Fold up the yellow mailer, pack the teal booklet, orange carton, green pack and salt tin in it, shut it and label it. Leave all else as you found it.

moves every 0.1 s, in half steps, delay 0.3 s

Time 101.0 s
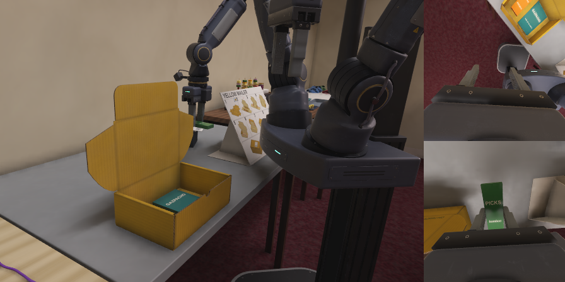C516 R490557493499600500550500587039e532436515 L533506386500600500482500598070e609435400

R524502386
R498510383
R474516383
R458520386
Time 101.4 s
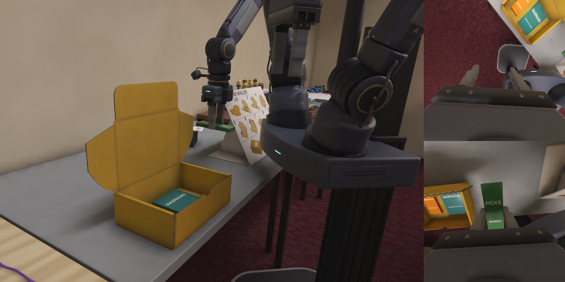C516 R505554472500600501550499587039e541434505 L533506386500600500482500598070e609435400

R446524393
R438526395
R434528402
R429530406
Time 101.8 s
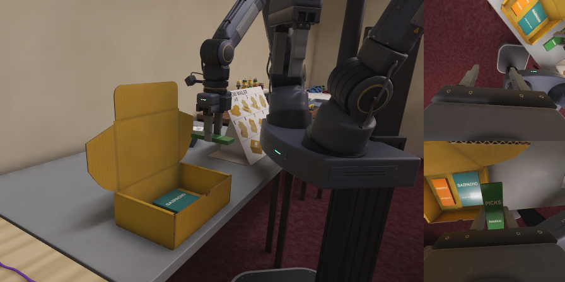C516 R501557447500600501550499587039e537442488 L533507386500600500482500598070e609435400

R426534411
R427536417
R432540424
R444540442
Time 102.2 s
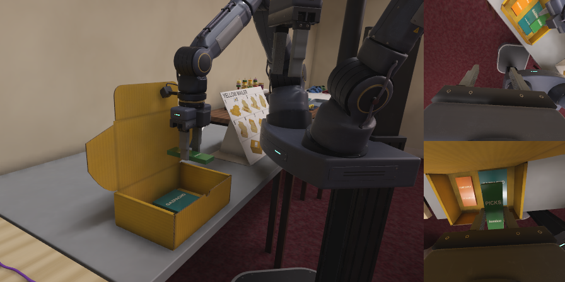C516 R487563425500600501550499587039e528458472 L533507386500600500482500598070e609435400

R467526470
R488508493
hold
hold
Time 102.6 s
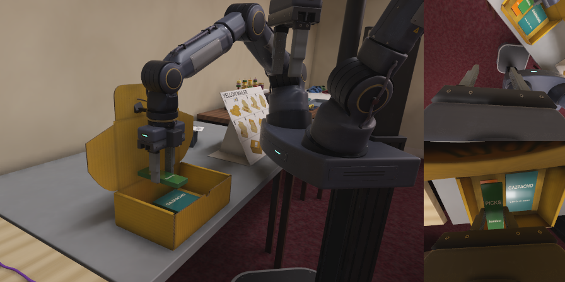C516 R473572409501600501550499587039e519479462 L533507386500600500482500598070e609435400

hold
hold
hold
R500498504
hold
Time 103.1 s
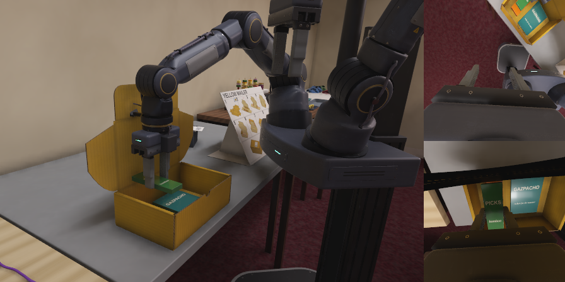C516 R471573407500600500550500587039e518482461 L533507386500600500482500598070e609435400

hold
hold
R505526503
R507556504
R507574504
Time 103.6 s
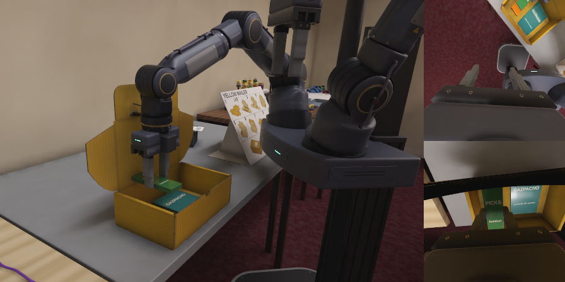C516 R471573408500600500550500587039e518482462 L533507386500600500482500598070e609435400

R503572502497498501500
R502562501
R501546503500500500512
R502524501
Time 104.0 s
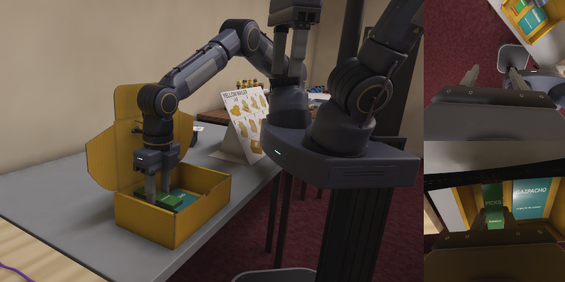C516 R472585408500600501550499587039e517487460 L533507386500600500482500598070e609435400

R502508501
hold
R502498504
hold
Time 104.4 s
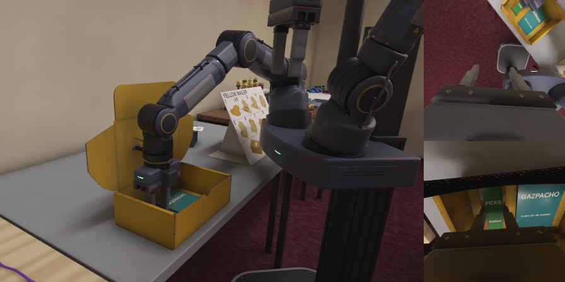C516 R472594408500600500549500587039e515494459 L533507386500600500482500598070e609435400

hold
hold
R502460501
R502420501
R502400501
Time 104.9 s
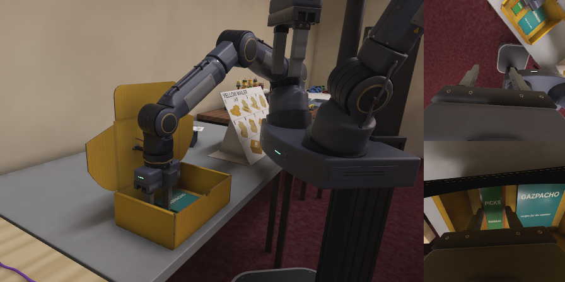C516 R472594408500600500549500587051e515494459 L533507386500600500482500598070e609435400

R505408510
R525422539500500500500
R550436571500500500504
R565452592
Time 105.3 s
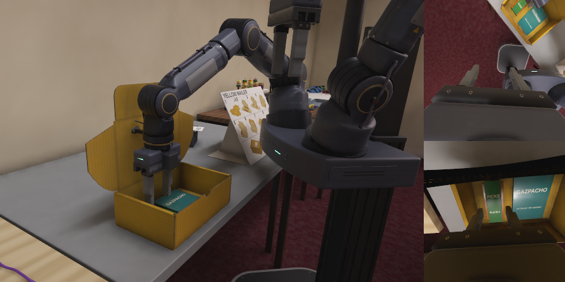C516 R472581408500600500549500587051e517485461 L533507386500600500482500598070e609435400

R568466599500500500507
R565474604
R562478605501500498504
R559482605
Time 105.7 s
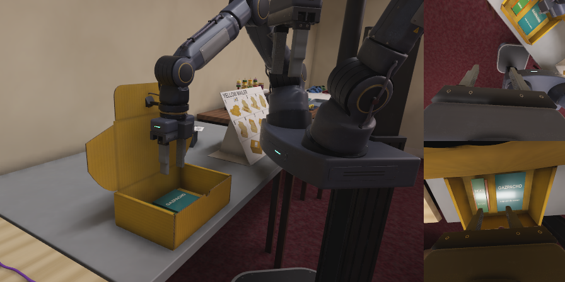C516 R481567420500600500549501587051e523464469 L533507386500600500482500598070e609435400

R556482610500500500503
R551482612
R545484613503500499503
R536486617503500499500
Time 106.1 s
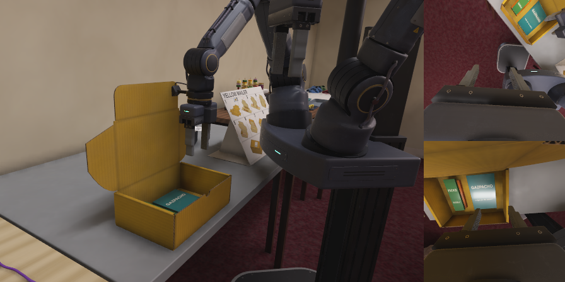C516 R494562442500600499549501587061e531447483 L533507386500600500482500598070e609435400

R523486618501500498503
R505488621
R484490617500500500503
R457492610
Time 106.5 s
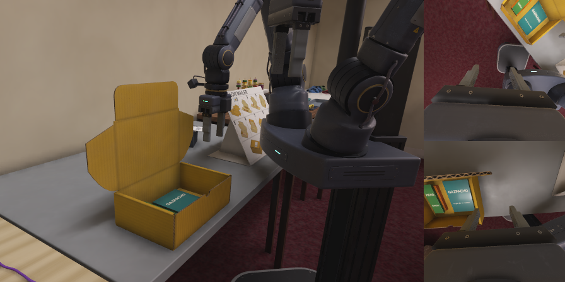C516 R503559465499600500549501587067e537437499 L533507386500600500482500598070e609435400

R436494599
R415498584
R402500573
R394502561
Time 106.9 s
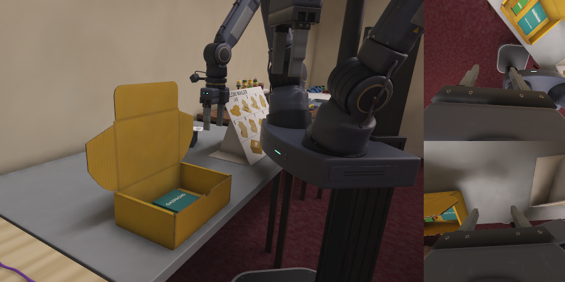C516 R500557490500600499549501587073e537434516 L533506386500600500482500598070e609435400

R393504551502500501503
R388506543
R389508539
R390510537
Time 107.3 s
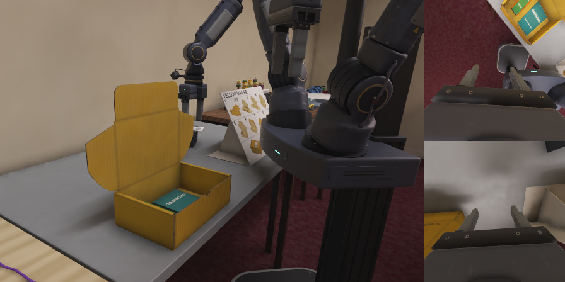C516 R480557506500600499549501587073e528438522 L533506386500600500482500598070e609435400

R388512536
R388516536
R390520537
R394528545
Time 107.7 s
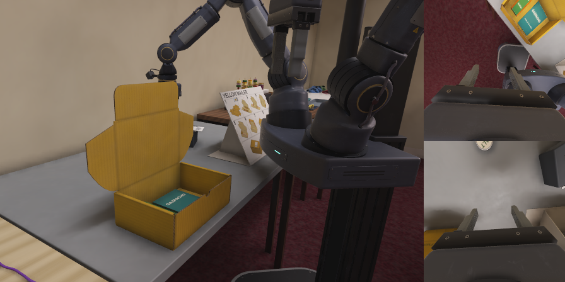C516 R456559515500600500549500587076e513447523 L533506386500600500482500598070e609435400

R407536548
R430550544
R454556535
R477538521
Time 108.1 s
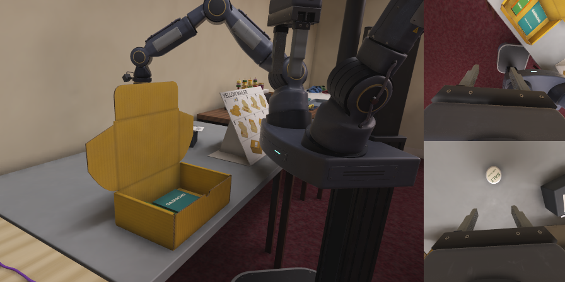C516 R432563523501600500549500587076e498463525 L533506386500600500482500598070e610435400

R493512507
hold
hold
hold
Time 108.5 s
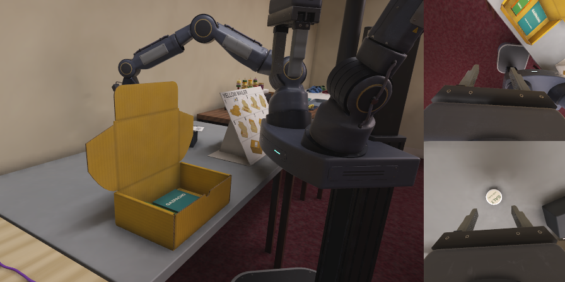C516 R421574531501600500549500587076e490478528 L533506386500600500482500598070e610435400

hold
hold
R503498499
hold
R503498499
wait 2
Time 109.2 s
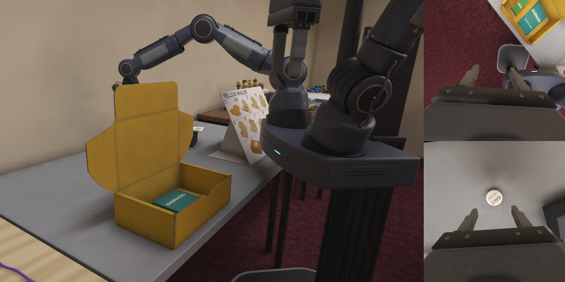C516 R421574531500600500549500587076e490477528 L533506386500600500482500598070e610435400

R500534500500498500500
R500572500
R500594500
R499586502502500501500
R502572501
R503554502
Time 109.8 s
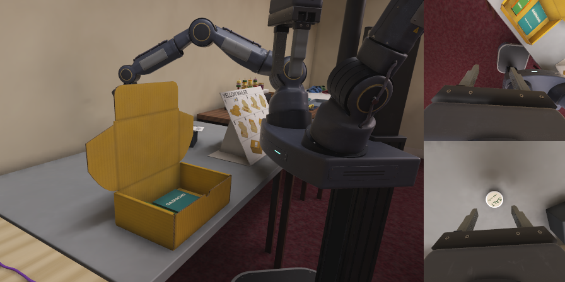C516 R421581531500600500548500588076e488482528 L533506386500600500482500598070e610435400

R502528501
hold
hold
R503498499500500500493
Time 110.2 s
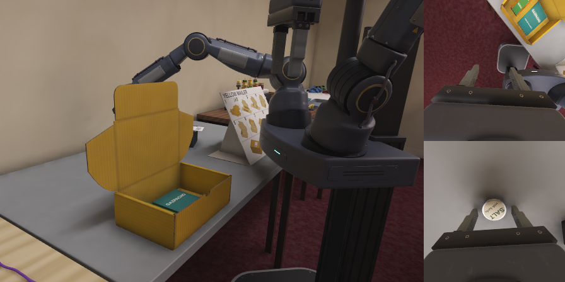C516 R421597531500600501548500588076e485493527 L533506386500600500482500598070e610435400

hold
hold
hold
R502498501500500500493
hold
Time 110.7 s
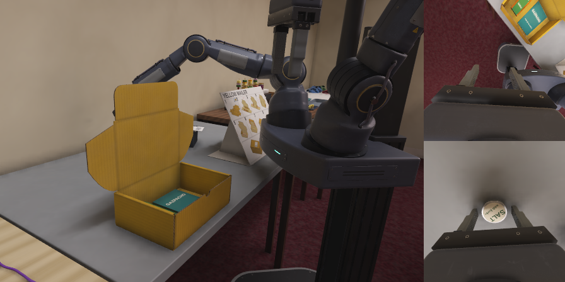C516 R421599531500600500548500588076e484494527 L533506386500600500482500598070e610435400

R502498501500500500493
hold
R500498500500500500493
hold
